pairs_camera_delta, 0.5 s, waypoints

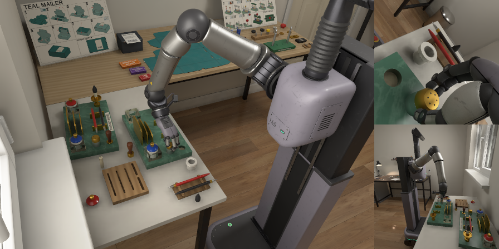R -59 73 1130, -6 76 65, 53 57 -62, 27, tips 13 18 105, 20 57 105, 5 58 105, -8 34 56. Base. Camera 854, 6 -76 -65

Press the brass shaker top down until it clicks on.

position x=+0 y=-4 z=-3 grip=-17 thumb thumb_x=+0 thumb_y=+10 thumb_z=-1 index index_x=+0 index_y=-2 index_z=-1 middle middle_x=+0 middle_y=-5 middle_z=-1 ring ring_x=+0 ring_y=+0 ring_z=-4 | base forward=+0 left=+0 turn_left=+0.0
